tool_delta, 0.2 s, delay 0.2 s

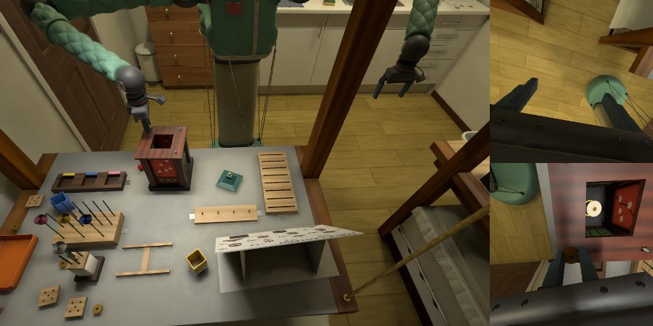R -357 700 739, 0 100 0, 21 0 -98, 24. L 647 652 927, 0 100 0, -99 0 -12, 110. Base. Camera 937, 3 78 63, 100 -3 0

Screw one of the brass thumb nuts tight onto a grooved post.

R501501500500500600486 L500500500500500500500 B500500500
